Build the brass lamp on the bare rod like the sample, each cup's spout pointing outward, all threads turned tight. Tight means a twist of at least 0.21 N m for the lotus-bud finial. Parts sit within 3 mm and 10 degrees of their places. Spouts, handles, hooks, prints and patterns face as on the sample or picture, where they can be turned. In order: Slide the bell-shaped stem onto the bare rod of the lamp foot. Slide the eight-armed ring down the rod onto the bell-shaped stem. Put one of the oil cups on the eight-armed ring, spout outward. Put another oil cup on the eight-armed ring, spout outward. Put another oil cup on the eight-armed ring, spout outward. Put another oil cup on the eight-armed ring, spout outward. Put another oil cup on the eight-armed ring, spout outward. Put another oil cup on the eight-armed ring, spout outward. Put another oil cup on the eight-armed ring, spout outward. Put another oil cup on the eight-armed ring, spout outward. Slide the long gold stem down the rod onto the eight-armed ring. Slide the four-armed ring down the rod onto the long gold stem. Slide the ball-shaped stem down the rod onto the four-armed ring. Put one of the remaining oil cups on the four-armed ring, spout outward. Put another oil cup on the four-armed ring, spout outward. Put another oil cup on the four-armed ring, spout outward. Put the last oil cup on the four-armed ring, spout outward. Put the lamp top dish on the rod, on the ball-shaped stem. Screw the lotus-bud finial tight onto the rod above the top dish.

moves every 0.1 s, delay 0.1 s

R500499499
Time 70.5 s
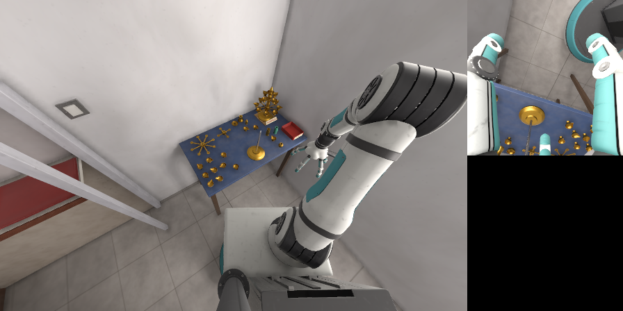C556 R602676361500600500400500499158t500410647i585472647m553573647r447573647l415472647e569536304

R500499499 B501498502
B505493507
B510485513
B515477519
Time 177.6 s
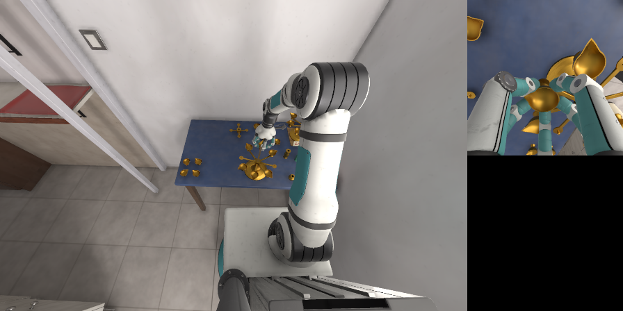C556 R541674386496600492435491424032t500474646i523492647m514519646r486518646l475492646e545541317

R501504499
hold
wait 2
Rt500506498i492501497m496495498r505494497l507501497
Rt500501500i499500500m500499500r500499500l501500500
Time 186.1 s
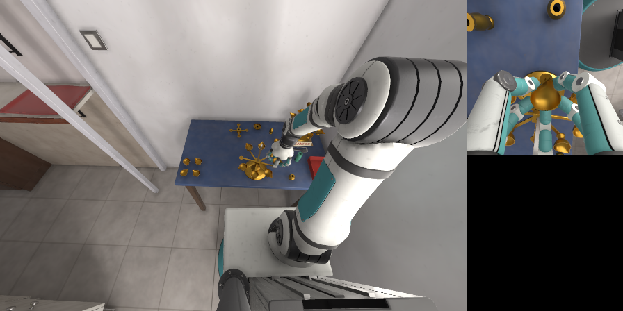C556 R556670357496600503413498452033t500473646i525492646m515519646r487519645l478492646e550528292

R501509499
R500507499t500511495m492485492r506491495l514504494
R500506499
R501505499
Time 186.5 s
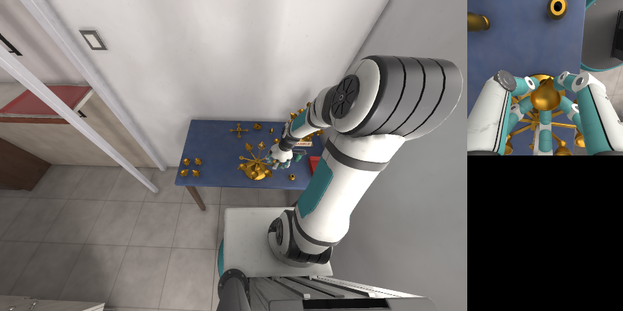C556 R556674357496600503413498452033t500473646i525492646m515519646r487519645l478492646e551529296

hold
R501500499
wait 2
Rt500506498i492502497m496492497r503495498l507502497
Rt500501500i499500500m500499500r500499500l501500500
Rt500499500i501500500m500501500r500501500l499500500
Rr500501500
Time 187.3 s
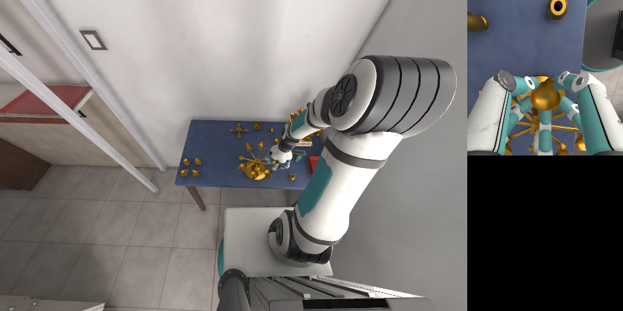C556 R556675357496600503413498452035t500472647i526491647m515520647r486519646l477492647e551529296

Rt500499499i500500499m500500499r499501499l499500499
Ri501499499m501500499
Rt500495500i504498500m503504500r497504500l495498500
Rt500493500i507497500m506508500r495506501l491497500
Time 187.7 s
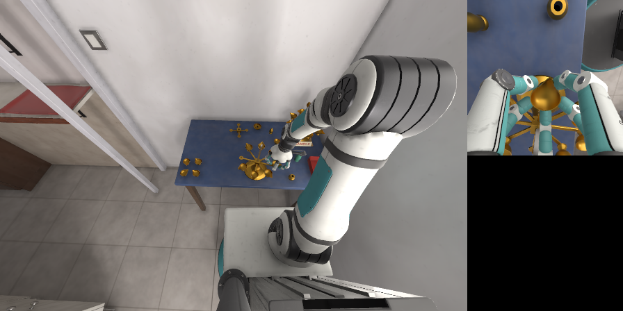C556 R556675357496600503413498452038t500470646i528491646m516521646r486521645l476492646e551529296

Rt500495500i505499500m504506500r495506501
Rt500499500
hold
Rr499501500
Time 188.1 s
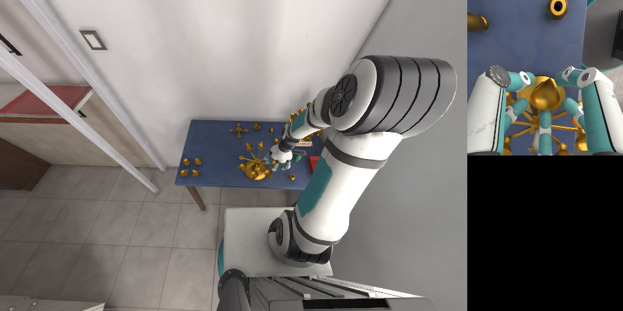C556 R556675357496600503413498452052t500465646i533489647m520528646r480527647l467489646e551529296

R500496499
R501489499
R502483502500503501500
R504479508500508501500
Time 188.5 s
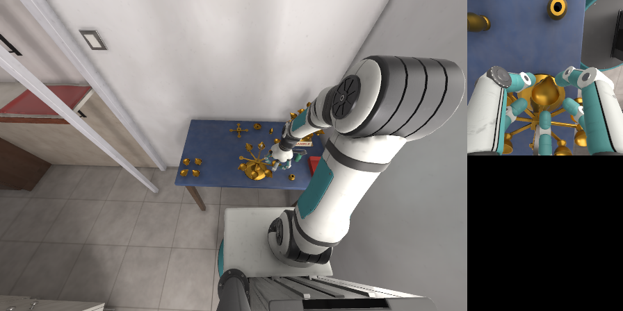C556 R557671357496600503412498453053t500466647i533489647m520528647r480528647l467489646e551528293

R507479517500514500500
R510481527500518500500
R512487536500521501500
R514496542501523501500
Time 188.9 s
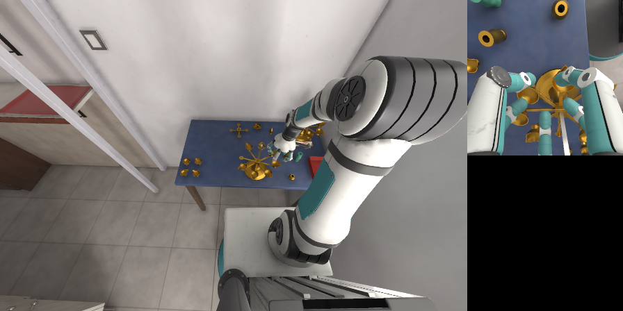C556 R560663369496600504403497478053t500466647i533489647m520528647r480528647l467489646e551529295

R515506545501524501500
R515514545501524501500
R514519544501524501500
R513521542501525501500
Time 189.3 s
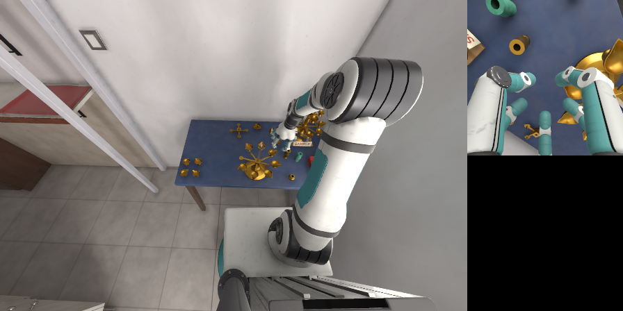C556 R567668389496600506401495515053t500466647i533489647m520528647r480528647l467489646e555537311

R513523541501525501500
R513526540502525501500
R511528535502523501500
R509528529502521502500
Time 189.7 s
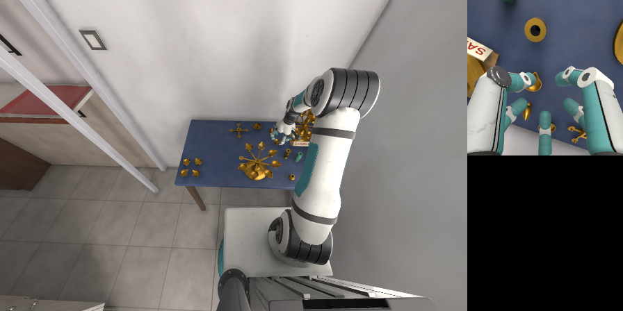C556 R572680407497600508413494550053t500466647i533489647m520528647r480528647l467489646e559550326

R506525520502517502500
R503519511501512501500
R501511504501507500500
R500504500
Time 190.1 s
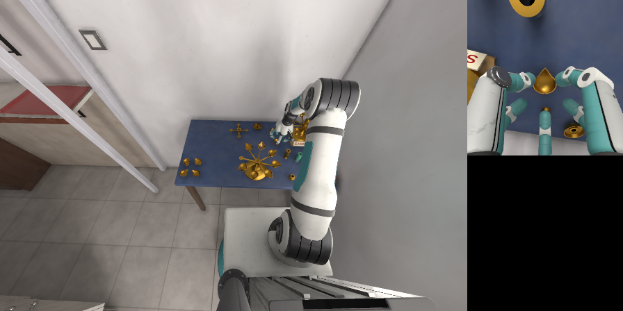C556 R573689413497599510425491566053t500466647i533489647m520528647r480528647l467489646e560558332

R500500499
R501499499500500500500
hold
hold
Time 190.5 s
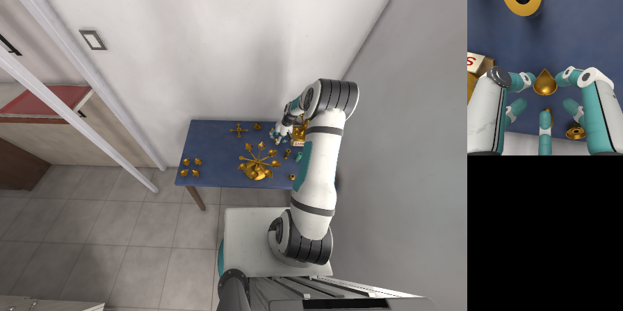C556 R574689413497599510425491566053t500466647i533489647m520528647r480528647l467489646e560558333

R500505500
R499512501
R499517501
R500517501
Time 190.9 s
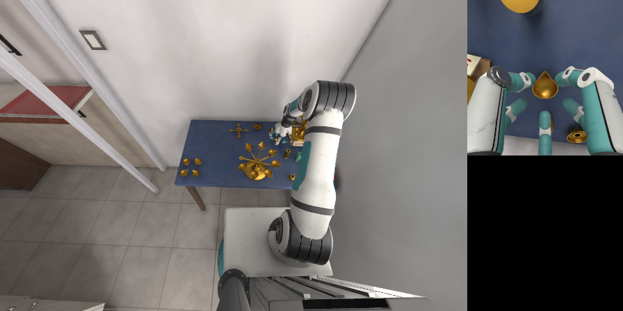C556 R573694414497599510425492566053t500466647i533489647m520528647r480528647l467489646e560561335

R500514501
R500510500
R500505499
hold
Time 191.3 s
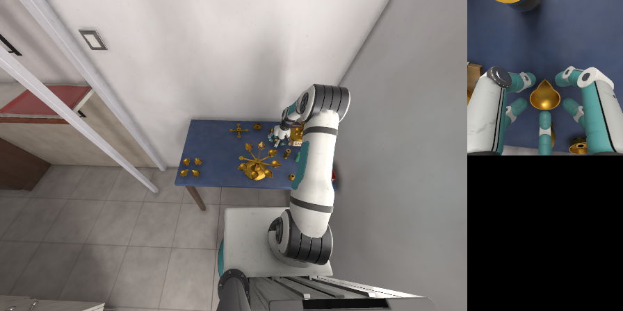C556 R573699414497599510425491566053t500466647i533489647m520528647r480528647l467489646e561565337

hold
Rt500502500i498500500m499499500r501499500l500501500
Rt500505500i495501500m497496500r503496500l503502500
hold
Rt500505500i495502500m497496500r503496500l504501500
Rt500505500i495502500m497496500r503496500l504501500
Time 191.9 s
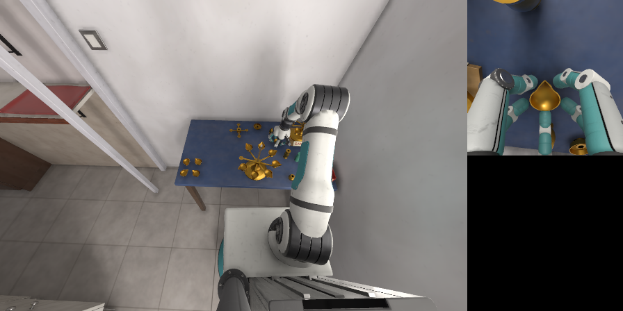C556 R573699414497599510425491566043t500471647i529491647m518524647r483524647l470490646e561565337

Rt500505500i495502500m497496500r503496500
Rt500505500i495502500m497496500r503496500l504501500
Rt500499500i495502500m497496500r500500499l504501501
Ri500500499m500500499
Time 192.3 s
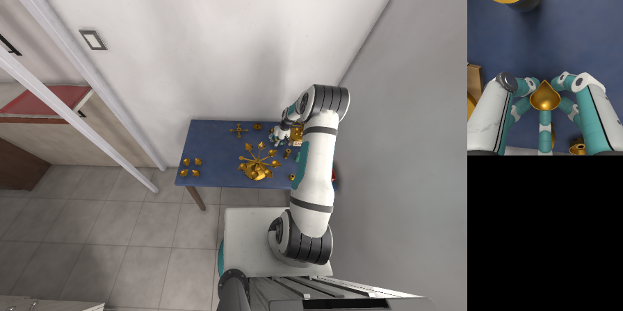C556 R573699414497599510425491566037t500474647i524492647m515521647r484523648l474492646e561565337

Rm500500499r500500499l504501500
Rt500504499i495502498m497496498r503496499l504501498
Rt500508497i489504496m494491496r506491496l508503495
Rt500509496i487504495m492489495r508490495l510504494
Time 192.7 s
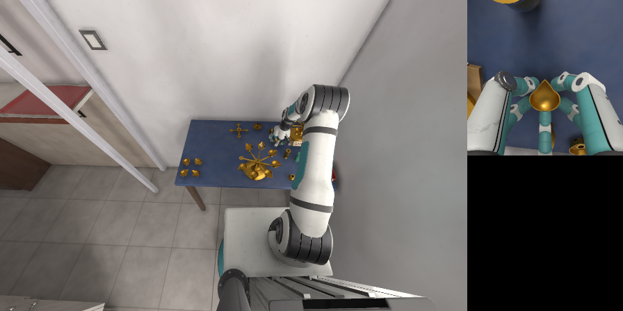C556 R573699414497599510425491566035t500475647i524492647m514520646r484521646l476492646e561565337

Rm493490495
Rl510503496
Rt500507497
Rr506491495
hold
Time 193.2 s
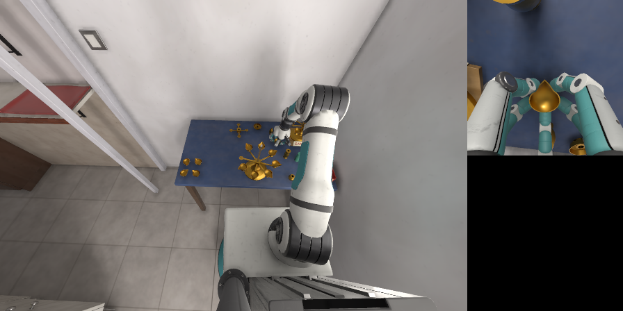C556 R573699414497599510425491566034t500475646i523492646m513519646r485521646l476492646e561565337

hold
R500492500500501500500
R499484500500504500500
R496476499500511500500
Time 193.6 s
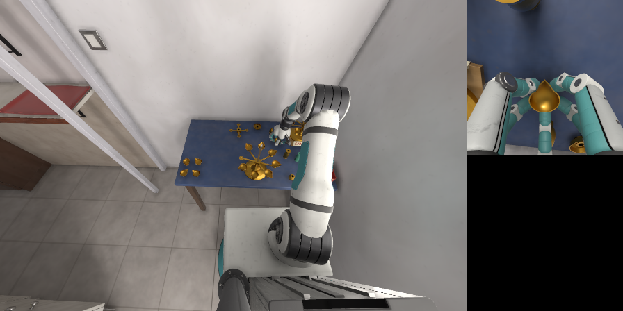C556 R573696414498599510427492568034t500475646i523492646m513519646r485521646l476492646e560563336

R492470498499518501500
R483463497498524501500t500508497i488505495m494490495r506490496
R474461496498528501500t500509496i486505493m493488494r507489495l511504495
R467463495498530501500t500510496i485506492m492487493r508488494l513505494
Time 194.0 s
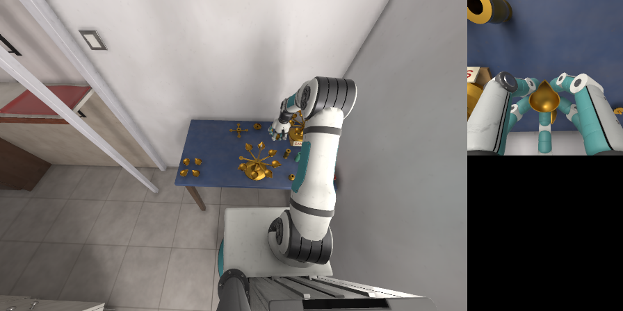C556 R566681413500600509455492589033t500475646i523493646m513519646r484521646l476492646e555554330

R464467493498530501500i484506492r509487493
R462471488498530501500t500511495
R461475482499531501500l514505494
R461480475499531501500
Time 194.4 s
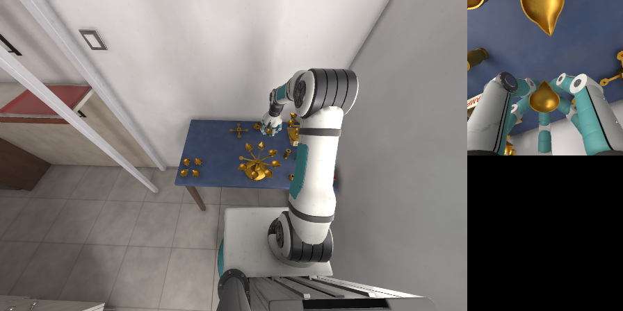C556 R549668408502600506499494600033t500475646i522493646m513519646r484520646l476492646e547545322

R462483471499530501500
R464486468499530500500
R466489466499531500500
R467492464499531500500
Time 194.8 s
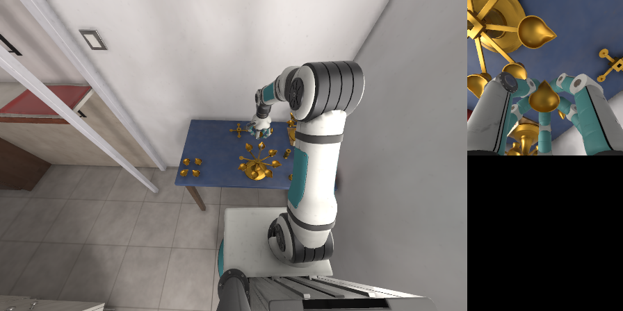C556 R533663395505600503544495589033t500475646i522493646m513519646r484521646l476492646e540538312

R467493463499531500500
R467494463500531500500
R469496463500530499500
R472502467500527499500
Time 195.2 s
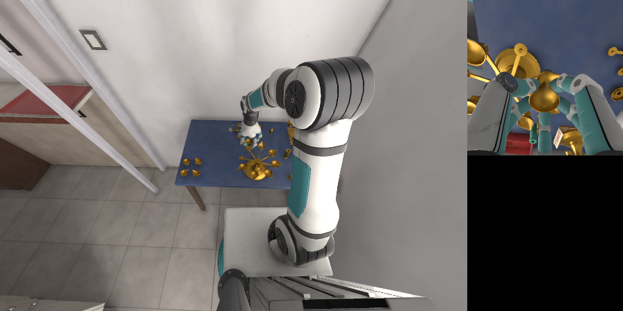C556 R518660379507600501580494560033t500475646i522493646m513519646r484521646l476492646e535533303

R477508473500524500500
R486512482500518500500
R494512491499512500500
R499507496499506500500t499509496i486505493m493488494r508489494l511504495
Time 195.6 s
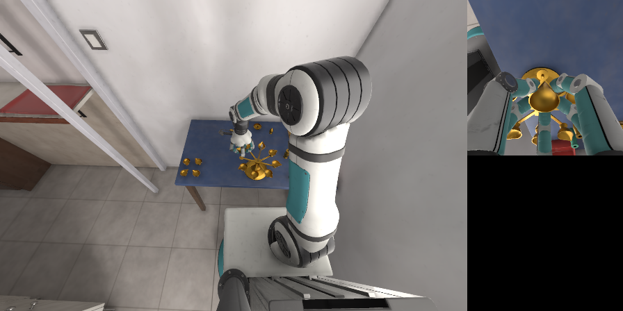C556 R511665371508600498593493536033t500475646i522493646m513519646r484521646l476492646e532533302

R500501499t499507497i488504494m495490495r506491495l508503496
R501499499
R501499499
R501500499
R502507499501499502500
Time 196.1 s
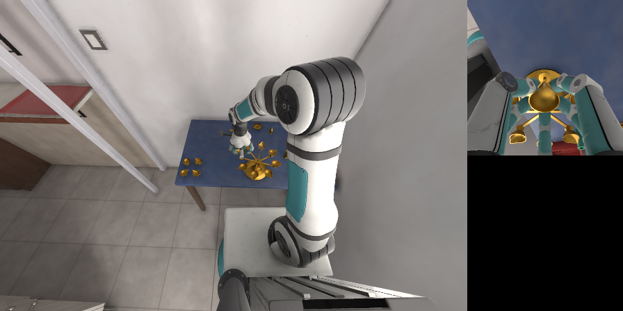C556 R511666370508600498594493534033t500475646i522492646m513519646r484521646l476492646e532533303

R503514499501499503500
R503515499501499503500
R502512500
R502510499500500501500
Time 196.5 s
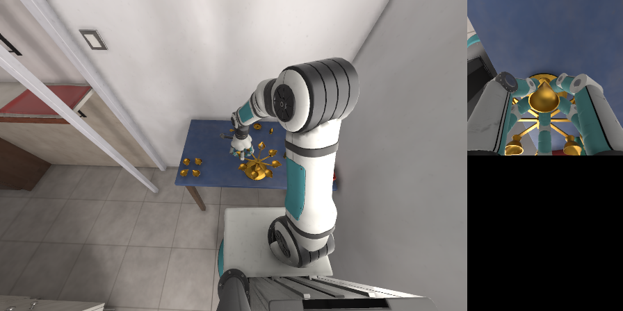C556 R511672370504600499593496535033t500475646i522492646m513519646r484521646l476492646e532535306

R501508499
R501504499
hold
hold
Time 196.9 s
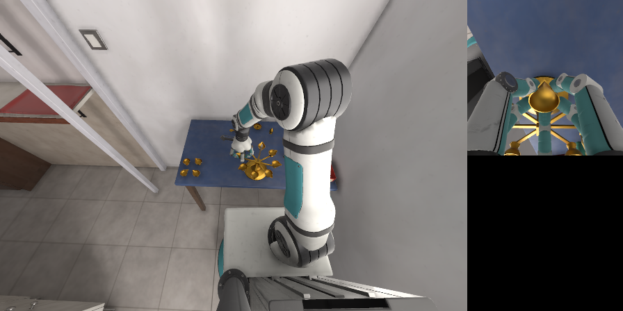C556 R511675370504600499594497535033t500475646i522492646m513519646r484521646l476492646e531536307

Rt499506498i491503496m496492497r505493497l507503498
Rt500502499i497501499m499497499r502498499l502501499
Rt500499500i501500500m500501500r500501500l499500500
hold
Rt500499500m500500499r499500500
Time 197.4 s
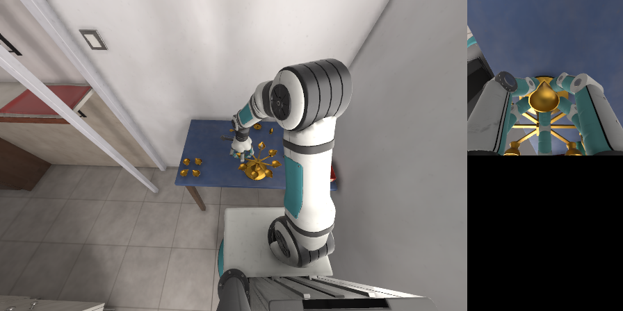C556 R511675370504600499594497535037t500473647i524492647m514521647r483522647l474491647e531536307

Ri501500500m501500500r499500500l499500500
Rt500497500i503499500m502502500r498502500l497499500
Rt500494500i508498500m506507500r496506500l493498500
Rt500491500i510497500m507509500r495508500l491497500
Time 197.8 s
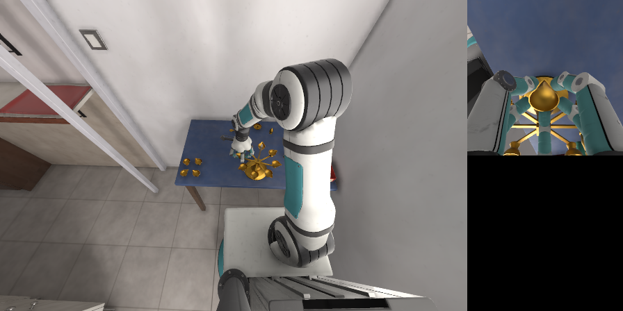C556 R511675370504600499594497535043t500470647i527491647m516523646r481524647l471491647e531536307

Rl494498500
Rr499503500
Rr500501500l499500500
R501498499
R501492499
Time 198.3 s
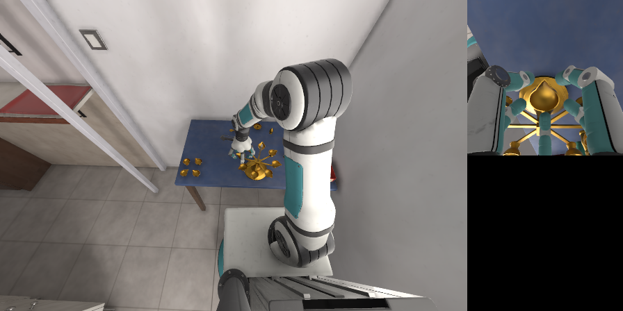C556 R511675370504600499594497535058t500463647i535489647m521530646r478530647l465489647e531536307

R501485500
R503481505500502500500
R507481512501504501500
R514482523501505501500
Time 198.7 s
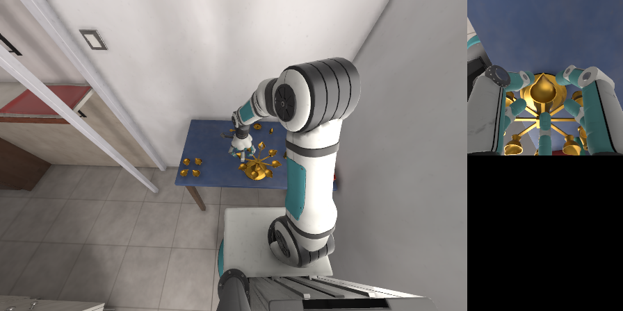C556 R512669372504600499594497533058t500463647i535488647m521530646r478530647l465489647e533534304

R520482532500506500500
R525484537500507500500
R529486537501507501500
R537490529501507501500
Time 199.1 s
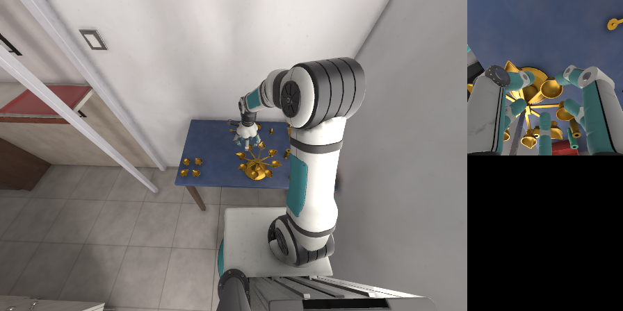C556 R521662387503600499597498524058t500463647i535488647m521530646r478530647l465489647e537536310

R544494521501508500500
R548500511501508500500
R550505503501507500500
R550508497500507500500
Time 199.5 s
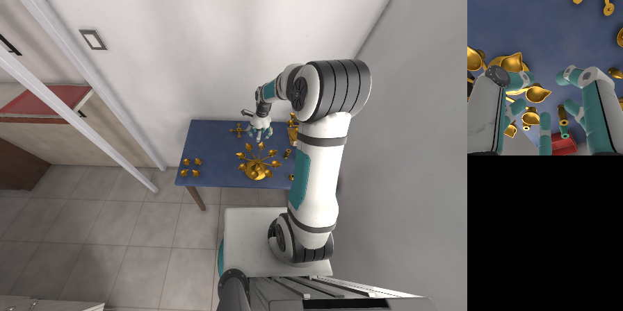C556 R540660395502600500599498513058t500463647i535488647m521530646r478530647l465489647e545538313

R550510493500508500500
R550511490501508500500
R549512488501507500500
R548514488500507500500
